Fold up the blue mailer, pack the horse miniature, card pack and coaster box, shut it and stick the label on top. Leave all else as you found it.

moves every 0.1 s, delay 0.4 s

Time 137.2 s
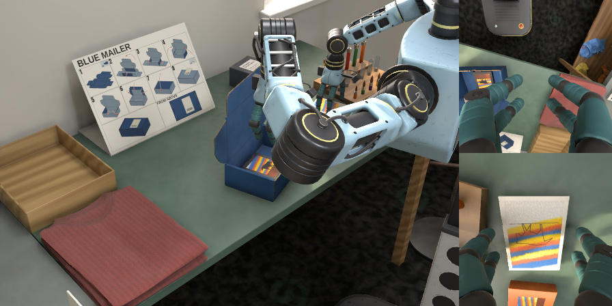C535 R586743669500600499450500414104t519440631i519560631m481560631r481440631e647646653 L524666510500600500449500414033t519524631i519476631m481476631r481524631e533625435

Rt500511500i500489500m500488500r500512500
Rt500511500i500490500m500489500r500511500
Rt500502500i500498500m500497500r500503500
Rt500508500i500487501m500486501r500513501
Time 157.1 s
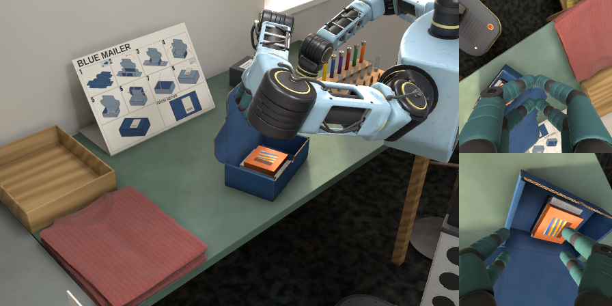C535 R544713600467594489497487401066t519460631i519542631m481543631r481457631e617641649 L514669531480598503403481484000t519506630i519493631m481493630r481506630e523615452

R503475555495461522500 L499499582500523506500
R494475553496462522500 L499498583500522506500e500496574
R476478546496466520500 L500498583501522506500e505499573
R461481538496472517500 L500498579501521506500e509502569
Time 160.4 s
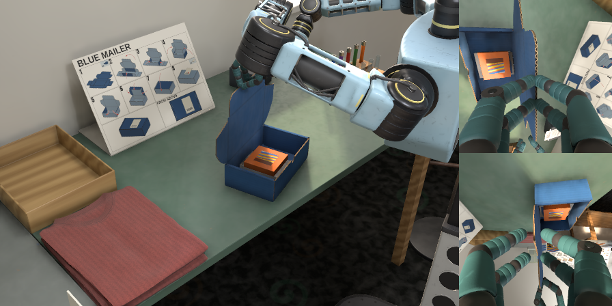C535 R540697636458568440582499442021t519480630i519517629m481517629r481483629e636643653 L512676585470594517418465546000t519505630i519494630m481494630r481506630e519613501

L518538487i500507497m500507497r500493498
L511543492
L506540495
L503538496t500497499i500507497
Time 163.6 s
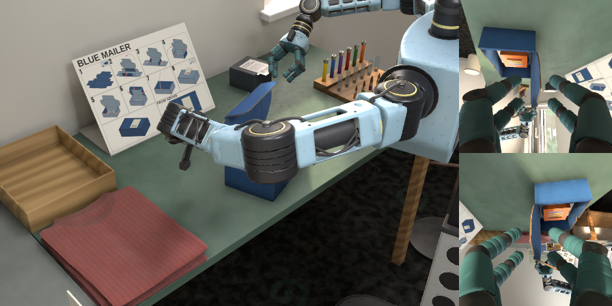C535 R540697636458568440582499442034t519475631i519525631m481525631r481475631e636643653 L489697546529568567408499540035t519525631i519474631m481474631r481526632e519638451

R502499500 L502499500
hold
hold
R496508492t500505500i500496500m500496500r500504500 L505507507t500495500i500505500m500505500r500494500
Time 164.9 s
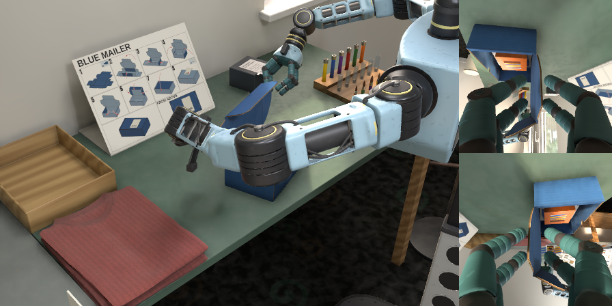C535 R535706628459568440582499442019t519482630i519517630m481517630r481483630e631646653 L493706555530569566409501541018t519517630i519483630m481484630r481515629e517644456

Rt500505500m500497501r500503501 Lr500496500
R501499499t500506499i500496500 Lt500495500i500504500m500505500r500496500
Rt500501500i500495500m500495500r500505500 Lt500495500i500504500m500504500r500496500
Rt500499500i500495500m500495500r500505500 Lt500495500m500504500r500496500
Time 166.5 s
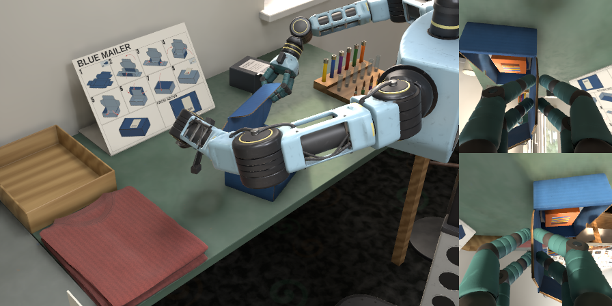C535 R532710625458568440581498442000t519489629i519504629m481507631r481493631e628648652 L494709558530569566408501540003t519512632i519493631m481490631r481508632e517647460

R510499492501522502500 L513500495501478502500
R512500490502525503500 L515500495502474503500
R511500489501527503500 L515500496502473502500
R510500488501527503500 L515500497502473502500
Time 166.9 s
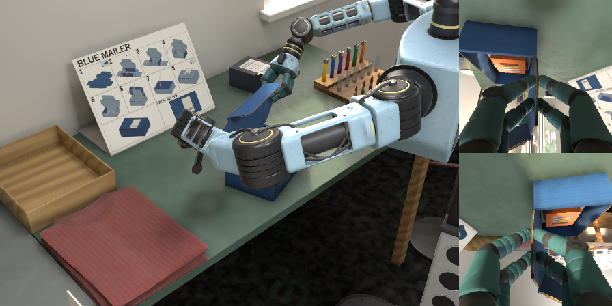C535 R533710625456568442579499439000t519490629i519503629m481506630r481493631e629648652 L495709558528569567407501537000t518508630i519495630m481492631r481506631e517647459

R509500488500527503500 L516500498502474501500
R509501486500526503500 L518501499503474501500
R509501485499526504500 L519501501503474501500
R508501483499526504500 L518501502504474502500
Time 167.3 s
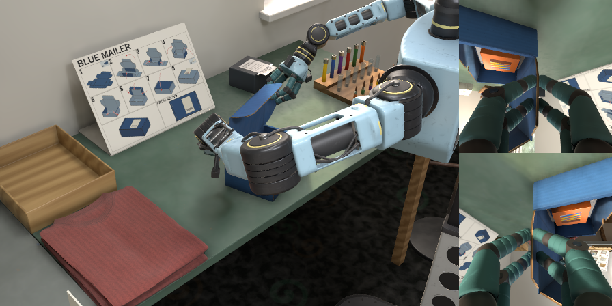C535 R535710622441568457561502421000t519490629i519503629m481506630r481493631e638645653 L498710557507568573401498511000t518509630i519495630m481492631r481505630e520645451

R506501484500527505500i500484491m500479488r500522487 L516501503504473503500
R504500485500527506500 L514500504505472503500
R502500486500528506500 L514500505505472503500
R502501486500528507500 L514501506506472504500
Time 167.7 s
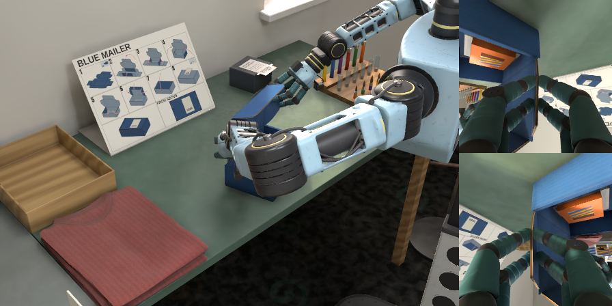C535 R538710619430567475537504407000t519489629i519503629m481506630r481493631e643642653 L502710556486567573401497484000t518509630i519495630m481493630r481506631e522642447

R501501485500528507500 L514501507506472504500
R501502484500527508500 L514502507506473504500
R501502484500527508500 L514502507507473504500
R501502484500527509500 L514502507507473504500
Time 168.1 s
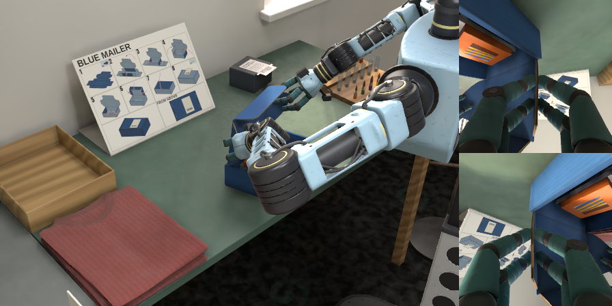C535 R540711615423563496510505401000t519490629i519503629m481505630r481492631e646650652 L506711557464564569410495457000t518508630i519495630m481493630r481506631e524651446

R501503484500527509500e467536483 L514503507508473504500
R501504484500526510500 L514504507508474504500
R502506485502522512500 L514506505509478507500
R505509486504518514500 L514509503510482511500
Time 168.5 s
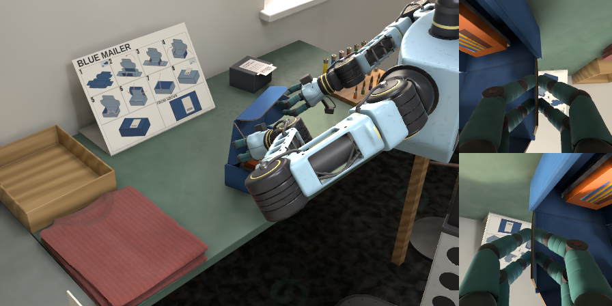C535 R540712612420558518481504402000t519490629i519503629m481505630r481492631e641659650 L510711558444558559425496434000t519508630i519495630m481494630r481507631e523660452

R508513488508512518500 L515513499512488515500
R511516489511507521500 L515516496513493519500i500519489m500521488r500476486e515526514
R512519490513503523500 L514519495514497522500e515523511
R512520491513501523500 L513520495513499523500
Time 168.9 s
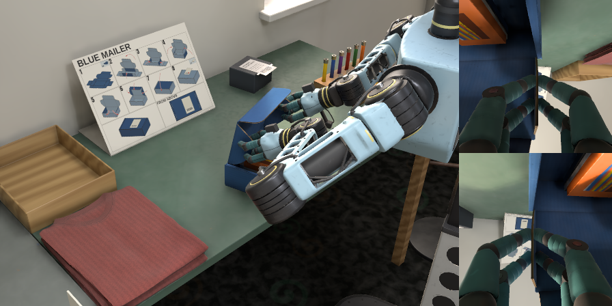C535 R540713608422548540454500411000t519490629i519503629m481505630r481492631e631672643 L513713560426548546447499415000t519508630i519495630m481494630r481507631e525674465

R509516493510500518500 L510516496510500518500
R506510495507499511500
Ri500483490m500481489r500525486 L504505499503501505500
hold
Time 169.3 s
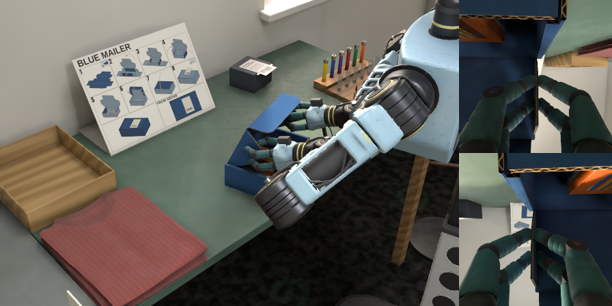C535 R543717606417528549449499414000t519490629i519503629m481505630r481492631e630678639 L516717559416528546452501412000t519508630i519495630m481494630r481507631e529680468

hold
hold
Lt500490496i500515492m500517491r500480489
Lt500496498i500506497m500507497r500492496
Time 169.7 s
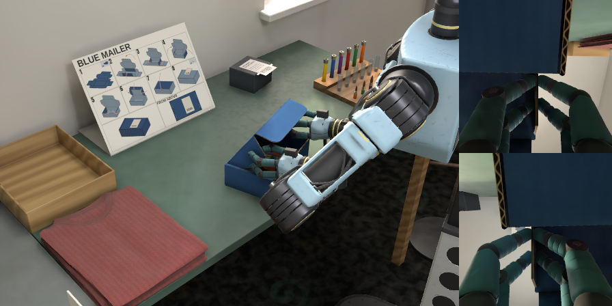C535 R545720605414514550450498414000t519490629i519503629m481505630r481492631e631682635 L518720558413515548452501412000t519508630i519495630m481494630r481507631e532683470

Lt500501500i500499500m500499500r500501500
Lt500503500i500497500m500497500r500503500
Lt500504500i500495500m500495500r500504500
Lt500512500i500486500m500487500r500512499
Lt500513501r500513499
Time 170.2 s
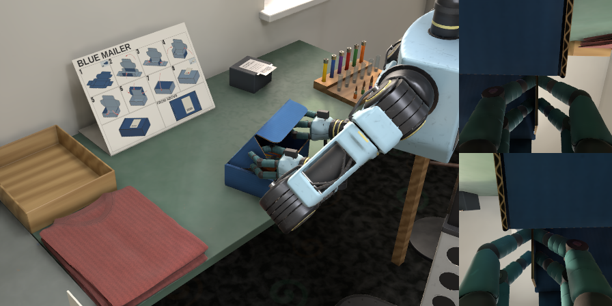C535 R545720604414514550450498414000t519490629i519503629m481505630r481492631e631683635 L518720558414514548452502413000t519509630i519494630m481493630r481508631e532684470

Rr500526484 Lt500512500r500511499
Lt500502501i500496501r500503500
Lt500497500
Lr500498500
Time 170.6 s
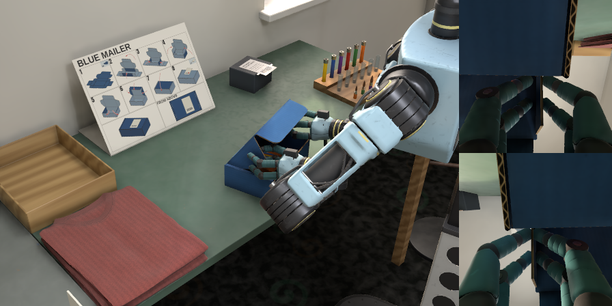C535 R545720604414514549450498413000t519490629i519503629m481505630r481492631e631683635 L518720558414514548451501413016t518518630i519486630m481486631r481516631e532684470

hold
L502499498r500499500
L512497493
L525495486
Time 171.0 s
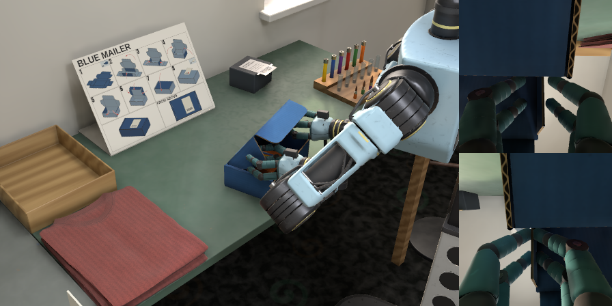C535 R545720604414514550450499414000t519490629i519503629m481506630r481492631e631683635 L518720558414514548452501413027t518522631i519479631m481480631r481522631e532684470

L535494480
L539493478e508507495
L531495483e498500506
L519497490e487492520
Le478484532
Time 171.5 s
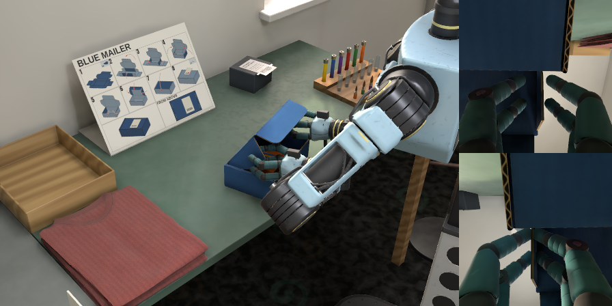C535 R545720604414514550450499414000t519490629i519503629m481506630r481492631e631683635 L521719557414514548452501413026t518521631i519479631m481479631r481521631e532684469

Le475479539
Le475476543
L498498494500496497500t500510500i500490499m500490500r500510500e480478533
L492494482501488488500t500512500i500487499m500488500r500512500
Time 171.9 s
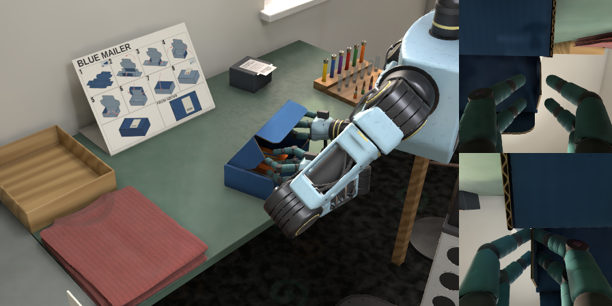C535 R545720604414514550450499414000t519490629i519503629m481506630r481492631e631683635 L531718551414514548451501413026t518521631i519479631m481479631r481521631e531683472

L487491469503480478500i500489500
L482488460504475472500m500494500
L481486459505472469500
L481484465505471468500
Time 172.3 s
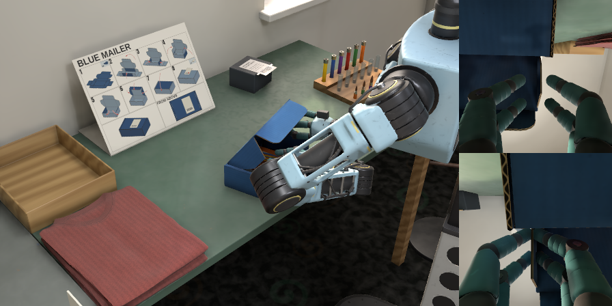C535 R545720604414514550450499414000t519490629i519503629m481506630r481492631e631683635 L532718551414514548451502413029t518523631i519478631m481478631r481522631e526678480

L482481476506471468500e496485476
L484475491506471468500e482468502
L488469501505471468500e475458517
L493464505505471468500e476457520
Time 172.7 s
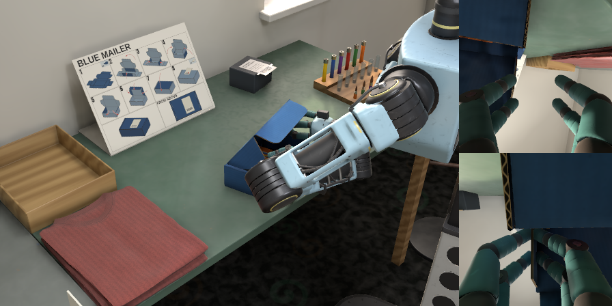C535 R545720604414514550450499414000t519490629i519503629m481506630r481492631e631683635 L527715541411536530474514405049t518533631i519467631m481468631r481532631e524674473

L496462505504471468500e482463514
L496462506505471467500e486462509
L495462509505471467500e487459507
L493462512505471467500e488455504
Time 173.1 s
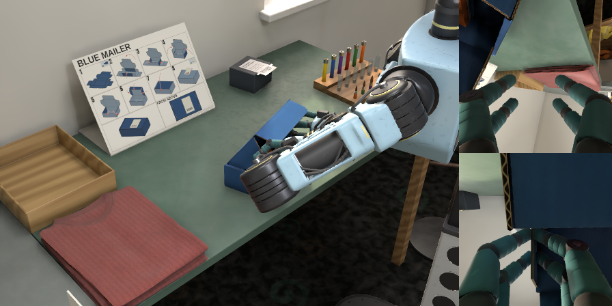C535 R545720604414514550450499414000t519490629i519503629m481505630r481492631e631683635 L522710535423563507510523403050t518533631i519467631m481467631r481533631e520667469

L496465518505472468500e490455508
L502472530505475472500e492461521
L509481543505479476500e494466535
L516489556504483481500e497478550
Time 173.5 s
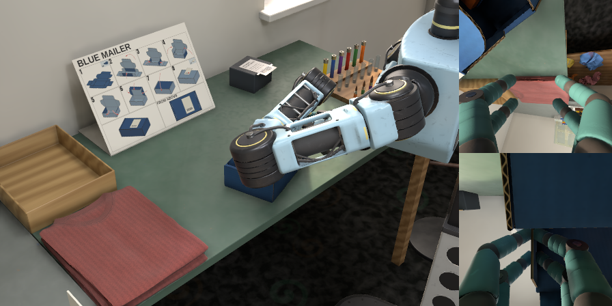C535 R545720604414514550450499414000t519490629i519503629m481506630r481492631e631683635 L520700536449585491545518413050t518533631i519467631m481467631r481533631e515655473

L520495565503486484500e501488559
L522498569503487486500e506497564
L524500571503488486500e511503565
L524500571503488487500e515504561
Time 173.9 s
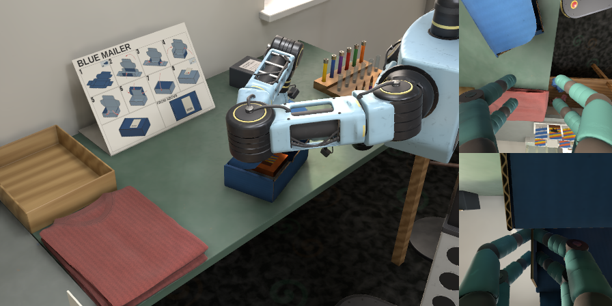C535 R545720604414514550450499414000t519490629i519503629m481505630r481492631e631683635 L521691543480597486571504429050t518533631i519467631m481467631r481533631e512643478

L524502568503488488500
L521506560503490489500
L517512548503492492500
L511521530503495495500
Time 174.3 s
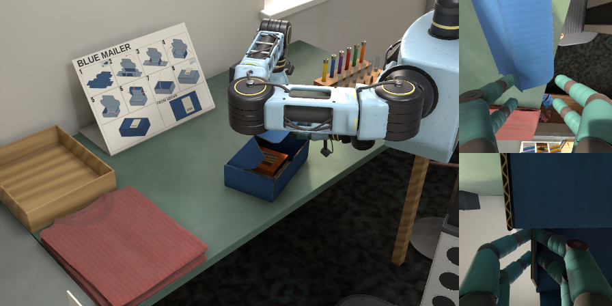C535 R545720604414514550450499414000t519490629i519503629m481506630r481492631e631683635 L527690563499599487580493440050t518533631i519467631m481467631r481533631e513640496

L506528515
L502533505
L500531501
L500521500
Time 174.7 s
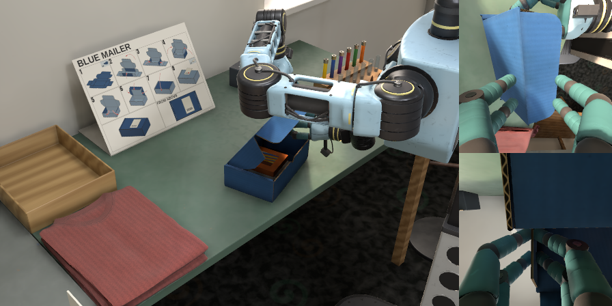C535 R545720604414514550450499414000t519490629i519503629m481506630r481492631e631683635 L534691582514598489585483449050t518533631i519467631m481467631r481533631e518642512

L500512499
hold
hold
hold
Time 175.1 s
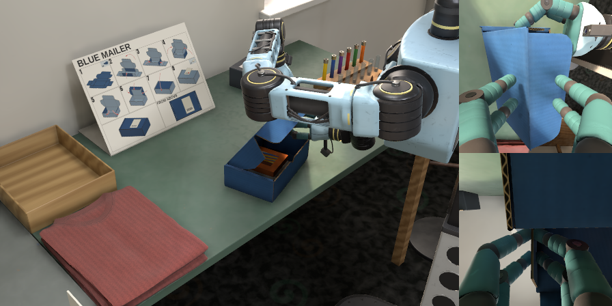C535 R545720604414514550450499414000t519490629i519503629m481506630r481492631e631683635 L536699586516598491585482451050t518533631i519467631m481467631r481533631e520647515

hold
hold
Rt500506498i500490495m500488494r500517491
Rt500501500i500498499m500498499r500503499 Lr500501501
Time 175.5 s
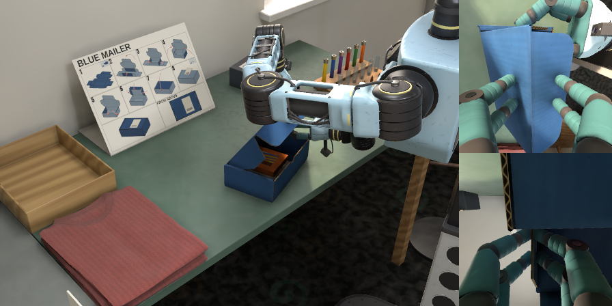C535 R545720604414514550450499414000t519490629i519503629m481506630r481492631e631683635 L535702586516598491585482451050t518533631i519467631m481467631r481533631e520648515

Rt500498500i500502500m500502500r500498500
Rt500496500i500503500m500503500r500496500
Rt500491501i500511501m500511500r500489500
Rt500490501i500516501m500514500r500488500
Rt500495501i500513501m500511500r500491500
Rt500498501i500507501
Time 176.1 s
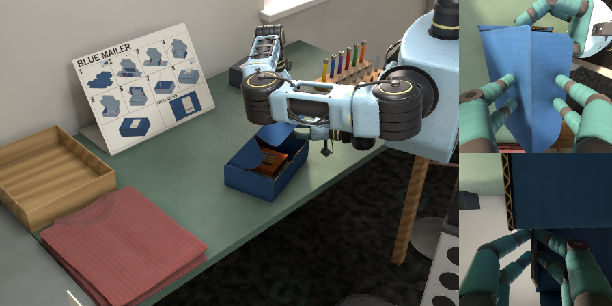C535 R545720604414514550450499414002t519488629i519506629m481508631r481490631e631683635 L535702586516598491585482451050t518533631i519467631m481467631r481533631e520648515

R505499496
R516497490 Lr500500499
R528495483e507502498
R537493478e510504497
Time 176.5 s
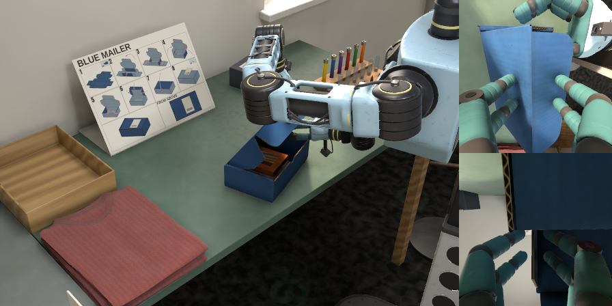C535 R545720604414514550450499414024t519480630i519519630m481520631r481480631e631683635 L535702586516598491585482451050t518533631i519467631m481467631r481533632e520648515

R540494483497499498500e516497504
R537495504488495492500
R532497526479490485500
R526498543472487480500
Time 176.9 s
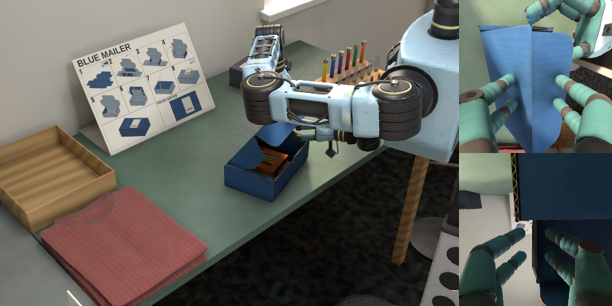C535 R551719601414514550450499414025t519479631i519520631m481521631r481479631e633683635 L535702586516598491585482451050t518533631i519467631m481467631r481533631e520648515

R519498548469485478500
R507498542467485478500 Lr500500501
R494498534467486478500
R482499527468486479500 Lr500499501
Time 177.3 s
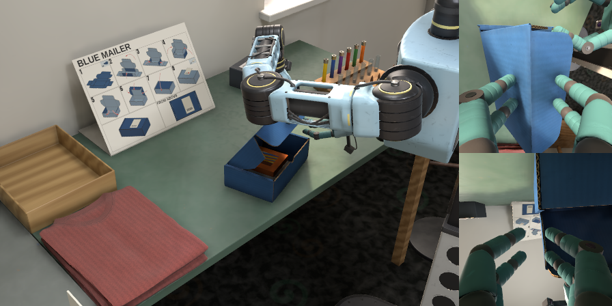C535 R561719605414532539456491411025t519479631i519520631m481521631r481479631e645672644 L535702586516598491585482451050t518533631i519467631m481467631r481533631e520648515

R474498523469487480500
R470496521472488483500
R469495519474489486500e475480510 Lr500499500
R470495518476490487500e466482510
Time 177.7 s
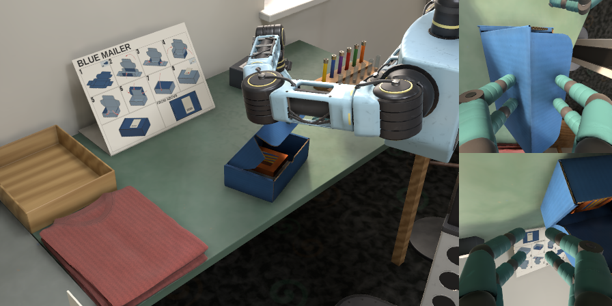C535 R562720616420558515464474411025t519479631i519520631m481521631r481479631e658654649 L536702586516598491585482451050t518533631i519467631m481467631r481533631e520648515

R469496519478491487500e462487509
R468497520478491486500e458499506
R465499517477490486500e454513502 Lr500499499
R457503511477490488500e444521498
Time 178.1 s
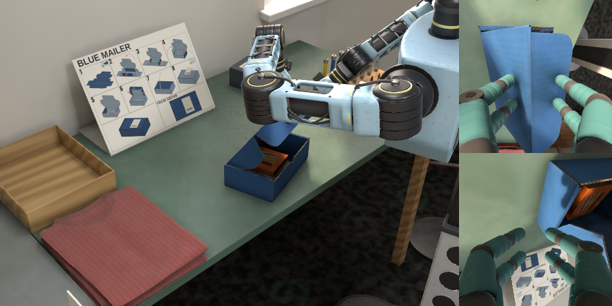C535 R554722622435574483468453418025t519479631i519520631m481521631r481479631e654645652 L536702587516598491585482451050t518533631i519467631m481467631r481533632e520648515

R449507506479491490500e433527492
R441512502482492491500e422528484
R438515500485493491500
R441517494488495492500
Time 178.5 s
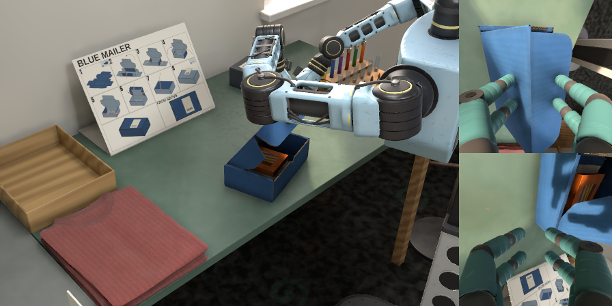C535 R546722628448577464467443425025t519479631i519520631m481521631r481479631e645645653 L535702587515598491585482451050t518533631i519467631m481467631r481533631e520648515

R448518486490496494500
R459518474
R470519463
R479517459
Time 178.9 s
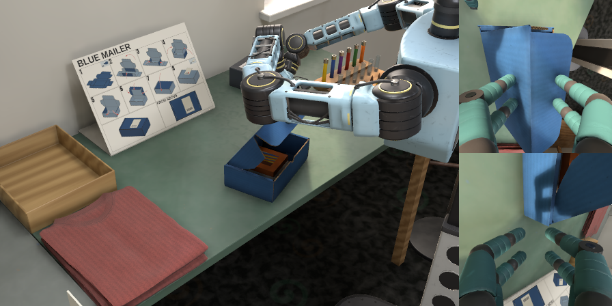C535 R529726629460573445467432434025t519479631i519520631m481521631r481479631e623653650 L535702587515598491585482451050t518533631i519467631m481467631r481533631e520648515

R487516460
R497510468e496501496 Lr500499501
R506506476e504499503
R509502486
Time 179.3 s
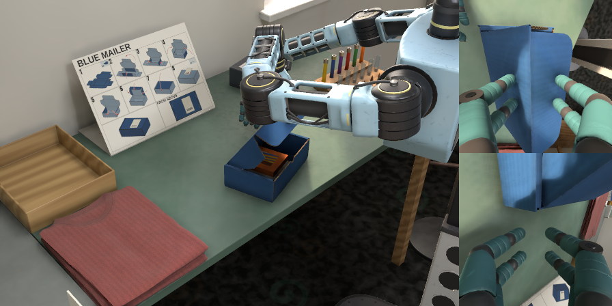C535 R516732622465570438466429439025t519479631i519520631m481521631r481479631e604661638 L535702587516598491585482451050t518533631i519467631m481467631r481533631e520648515

hold
hold
R502499498
hold
